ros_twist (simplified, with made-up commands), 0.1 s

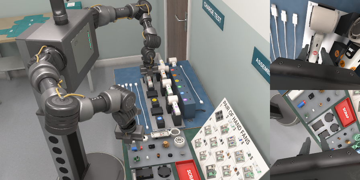R 444 -336 203, 6 12 -99, 100 -1 6, 32. L 364 369 49, 0 0 -100, 93 36 0, 42. Base. Camera 717 -1147 1105, -24 78 -58, 97 24 -8

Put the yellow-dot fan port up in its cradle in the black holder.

right_twist: {linear: {x: 0.000, y: 0.000, z: 0.000}, angular: {x: 0.00, y: 0.00, z: 0.00}}
right_gripper: {position: 0.032}
left_twist: {linear: {x: -0.051, y: 0.132, z: 0.128}, angular: {x: 0.05, y: -0.02, z: 0.08}}
left_gripper: {position: 0.042}
cmd_vel: {linear: {x: 0.000, y: 0.000}, angular: {z: 0.00}}
